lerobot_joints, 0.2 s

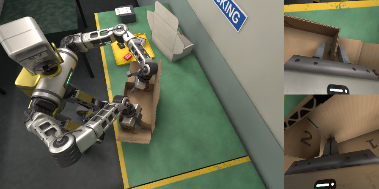R joints 122 32 -121 109 85 -68 90, 494 -145 26, 42 -11 -90, 24 97 0, 2. L joints 101 19 -99 74 -56 102 -122, 423 74 31, -45 -2 -89, -3 100 0, 40. Torso joints 220. Base. Camera 537 -459 881, -6 50 -86, 99 12 1
{"right_j1.pos": 121.8, "right_j2.pos": 31.9, "right_j3.pos": -121.1, "right_j4.pos": 109.0, "right_j5.pos": 84.9, "right_j6.pos": -68.2, "right_j7.pos": 89.7, "right_grip.pos": 2, "left_j1.pos": 100.8, "left_j2.pos": 19.0, "left_j3.pos": -98.9, "left_j4.pos": 74.3, "left_j5.pos": -55.9, "left_j6.pos": 102.4, "left_j7.pos": -122.0, "left_grip.pos": 36, "t1.pos": 220.0, "forward.pos": 0.0, "left.pos": 0.0, "turn_left.pos": 0.0}

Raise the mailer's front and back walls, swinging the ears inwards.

{"right_j1.pos": 121.7, "right_j2.pos": 32.1, "right_j3.pos": -121.2, "right_j4.pos": 109.4, "right_j5.pos": 84.2, "right_j6.pos": -67.7, "right_j7.pos": 90.2, "right_grip.pos": 0, "left_j1.pos": 101.0, "left_j2.pos": 19.3, "left_j3.pos": -98.9, "left_j4.pos": 75.0, "left_j5.pos": -56.2, "left_j6.pos": 102.1, "left_j7.pos": -121.7, "left_grip.pos": 36, "t1.pos": 219.7, "forward.pos": 0.0, "left.pos": 0.0, "turn_left.pos": 0.0}
